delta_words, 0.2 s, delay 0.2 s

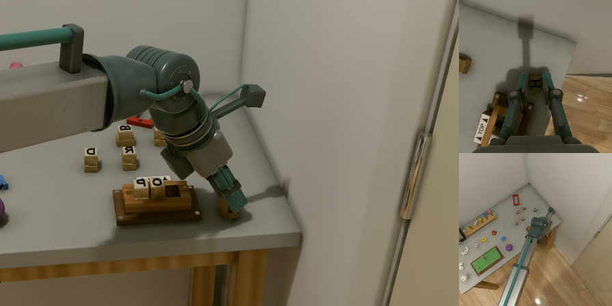R 43 570 825, 42 87 27, 54 0 -84, 21. Camera 605, 4 52 85, 100 -7 0

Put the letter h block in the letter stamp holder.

R left 29 up 53 away 4 cw 7 close 10
